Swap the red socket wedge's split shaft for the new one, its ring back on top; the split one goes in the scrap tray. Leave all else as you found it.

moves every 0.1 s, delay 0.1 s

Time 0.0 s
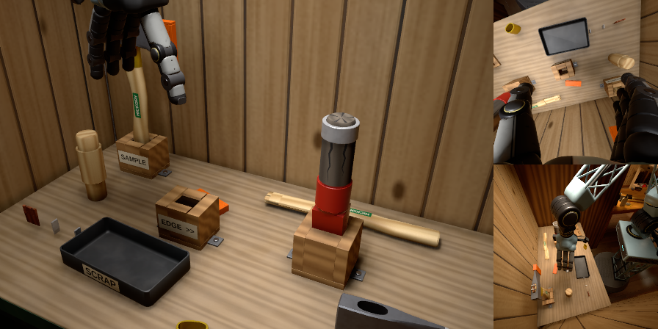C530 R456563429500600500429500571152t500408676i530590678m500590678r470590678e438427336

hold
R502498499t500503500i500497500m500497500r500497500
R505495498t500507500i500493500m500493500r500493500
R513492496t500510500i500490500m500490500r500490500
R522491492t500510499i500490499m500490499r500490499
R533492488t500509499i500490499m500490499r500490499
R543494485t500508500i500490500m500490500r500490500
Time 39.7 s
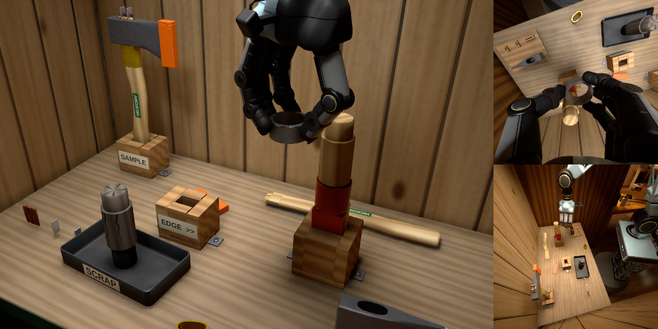C530 R516561390496600505430494571046t500471674i530520675m500540679r470525676e453425319

R537487526501500501500e523513521
R529498521
R519507513
R509510506
R503509502
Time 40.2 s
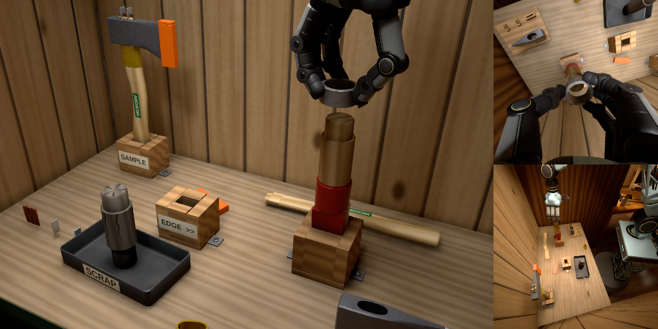C530 R531556402493600505430492571046t500471674i530520675m500540679r470525677e464431328

R500508500
R500506500
hold
hold
hold
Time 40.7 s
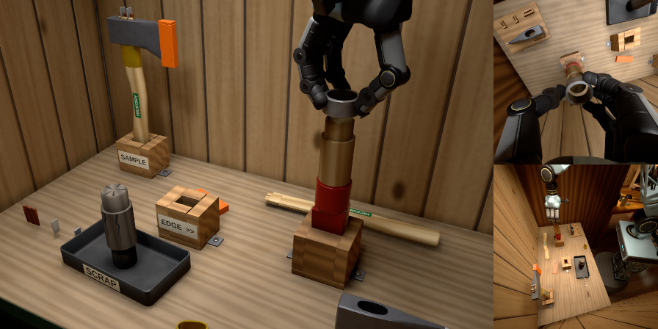C530 R533560403494600505430492571046t500471674i530520675m500540679r470525677e465433330

hold
Rt500534485m500462488r500484495
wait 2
R500502500
R500504500
R500506500
R500506500
R500507500
R500509500
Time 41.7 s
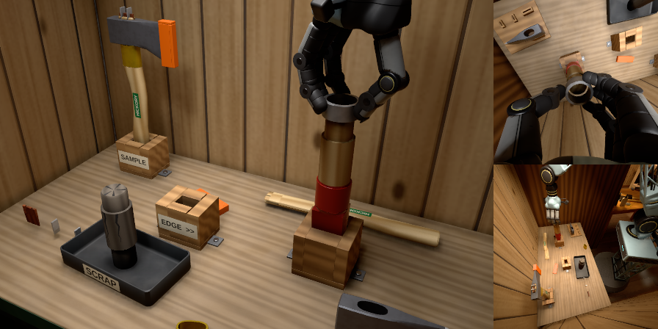C530 R533561403494600505430492571046t500471674i530520675m500540678r470525677e466433330

R500511499
R500513499
R500519499
R500523500t500536483i500489496m500469492r500484494
R500526499
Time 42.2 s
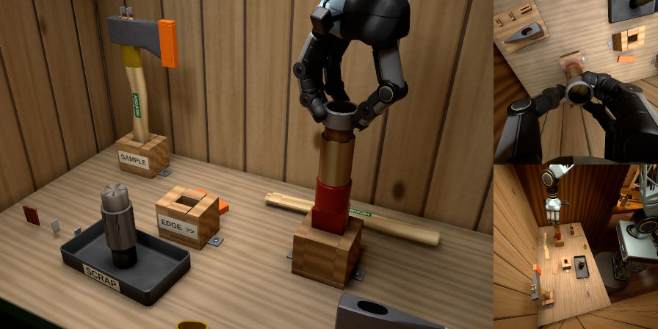C530 R533565403494600506430491571045t500471674i530519675m500540678r470525677e467434331

R500526499
R499524499
R499521499
hold
R499518500
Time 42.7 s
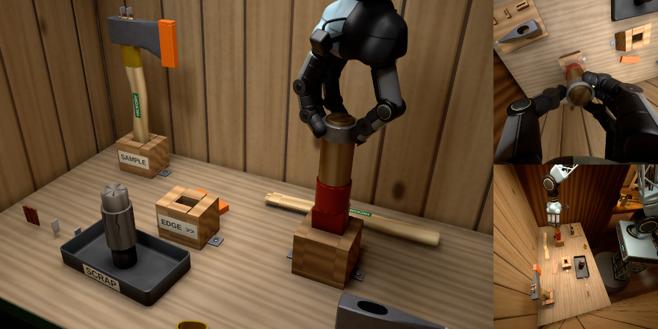C530 R533571403494600507430491571045t500473673i530519674m500541678r470525676e470436333

hold
hold
R499511500
R499506499
R499502500
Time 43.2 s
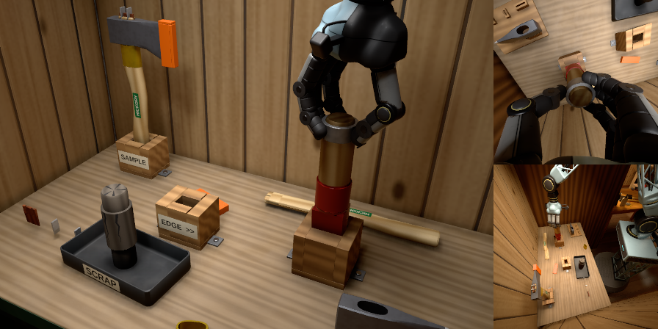C530 R533571403494600506430491571045t500473673i530519674m500541678r470525676e470436333

R499499500
R499498500
hold
hold
R500500500t500527489i500492497m500475495r500487496
Rt500509497i500497499m500491499r500496499
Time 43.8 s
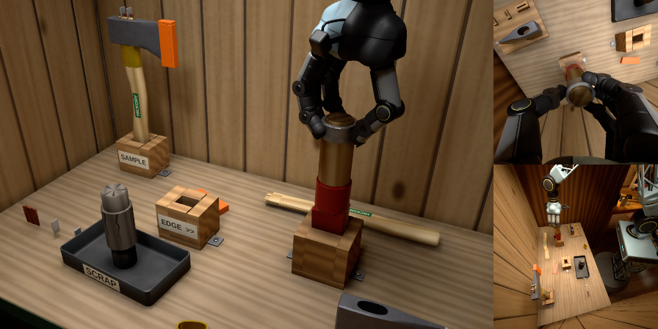C530 R533571403494600506430492571046t500472673i530519675m500542679r470525676e470436333

Rt500499500i500501500m500500501r500501500
Rm500501500
Ri500501500r500501500
Rt500500499i500502500m500501499
Rt500498500i500504500m500502499r500502500
Rt500491500i500512501m500506499r500509500
Rt500485502i500523503m500508500r500516501
Rt500485502i500528502m500508500r500519501
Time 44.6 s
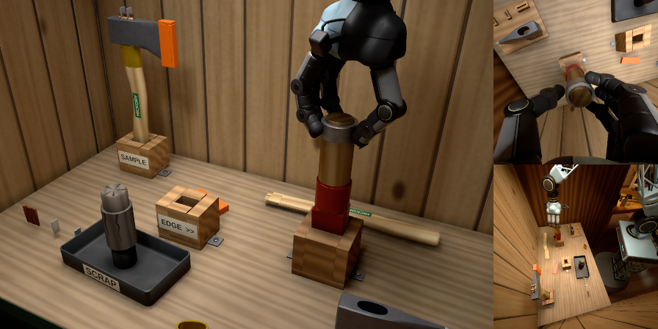C530 R533571403494600505430492571055t500468674i530524675m500546678r470531677e470436333

Rt500490502i500515502m500504500r500510501
R500498500t500497501i500502501m500499500r500501501
R500493500t500496500i500499500m500502499r500501500
R500485499t500494500i500503500m500505500r500504500
R499475499t500490500i500509500m500509500r500509500
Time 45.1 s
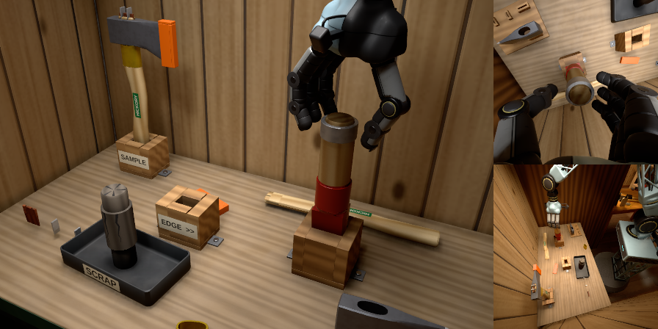C530 R533569403494600505430492571076t500454676i530545678m500552678r470545678e469435332

R497467497t500490500i500510500m500509500r500509500
R492462492i500507500
R484464484m500502500
R475470476m500499500
R471478472m500498500
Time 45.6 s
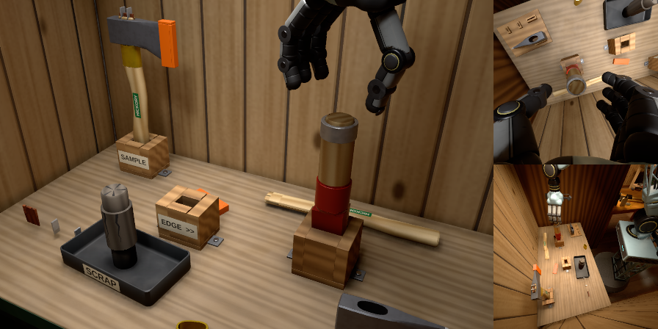C530 R530554400494600506430492571095t500444676i530555678m500562678r470555678e461429325

R472485473m500497500
R479490479m500497500
R486493486500500501500m500497500
R492496492m500497500
Rm500497500
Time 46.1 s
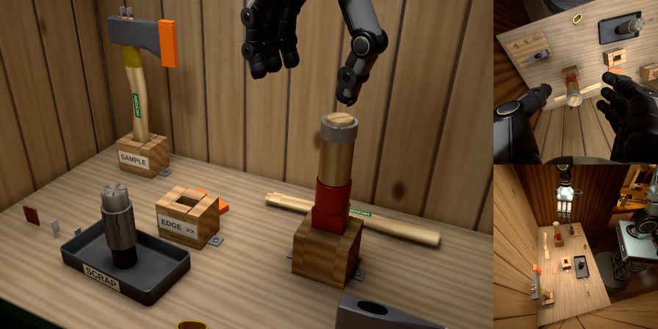C530 R517546387494600506430491571092t500443676i530555678m500558678r470555678e448423314

hold
hold
hold
hold
hold
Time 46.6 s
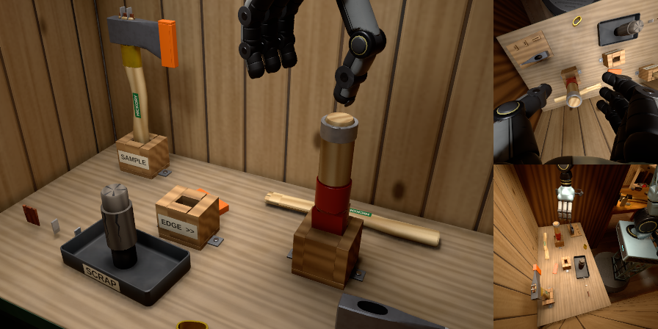C530 R517546387494600506430491571090t500443676i530555678m500556678r470555678e447422313

hold
hold
hold
hold
hold
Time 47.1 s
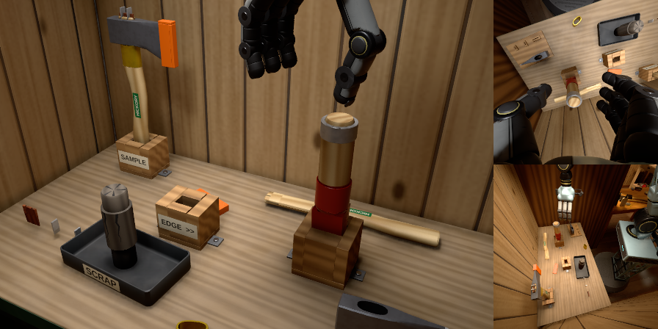C530 R517546387494600506430491571090t500443676i530555678m500556678r470555678e447422313

done
